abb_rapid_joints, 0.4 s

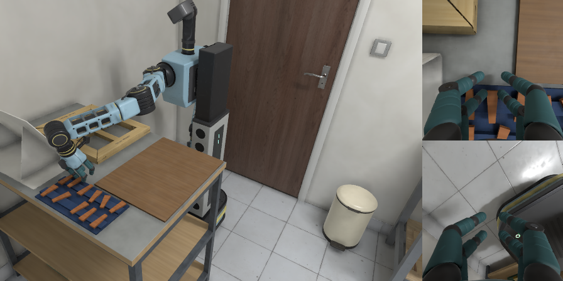R joints 22 32 -118 56 -162 20 130, 149 -280 373, 0 0 -100, -83 56 0, 20, tips 19 -18 131, 19 18 131, -19 18 131, -19 -18 131. L joints 79 124 -96 61 -69 96 117, 52 694 887, 1 -31 -95, -100 -3 0, 27, tips 19 21 131, 19 -21 131, -19 -16 133, -19 16 133. Torso joints 633. Base. Camera -755 1266 1634, 38 -76 -53, -87 -49 8
T_ROB_R: MoveAbsJ [22.0,31.7,-117.8,56.3,-161.5,19.5,130.1], vmax, fine, tool0;
T_ROB_R: g_MoveTo 19.7;
T_ROB_R: Set_thumb [18.6,-17.9,131.3];
T_ROB_R: Set_index [18.6,18.0,131.3];
T_ROB_R: Set_middle [-18.6,18.0,131.3];
T_ROB_R: Set_ring [-18.6,-18.0,131.3];
T_ROB_L: MoveAbsJ [79.4,124.1,-95.6,61.3,-69.1,96.3,117.3], vmax, fine, tool0;
T_ROB_L: g_MoveTo 26.6;
T_ROB_L: Set_thumb [18.6,21.4,131.1];
T_ROB_L: Set_index [18.6,-21.4,131.2];
T_ROB_L: Set_middle [-18.6,-16.4,132.7];
T_ROB_L: Set_ring [-18.6,16.1,132.7];
Set_torso [633.2];
Set_base [0.0,0.0,0.0];

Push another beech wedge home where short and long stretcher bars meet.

T_ROB_R: MoveAbsJ [22.0,31.8,-117.8,56.4,-161.5,19.5,130.1], vmax, fine, tool0;
T_ROB_R: g_MoveTo 19.8;
T_ROB_R: Set_thumb [18.6,-18.0,131.3];
T_ROB_R: Set_index [18.6,18.0,131.5];
T_ROB_R: Set_middle [-18.6,18.0,131.5];
T_ROB_R: Set_ring [-18.6,-18.0,131.5];
T_ROB_L: MoveAbsJ [76.8,135.8,-88.2,93.1,-71.7,98.9,119.0], vmax, fine, tool0;
T_ROB_L: Set_thumb [18.6,21.5,131.1];
T_ROB_L: Set_index [18.6,-20.9,131.1];
T_ROB_L: Set_middle [-18.6,-4.3,128.8];
T_ROB_L: Set_ring [-18.6,3.4,128.8];
Set_base [-0.1,0.2,0.0];
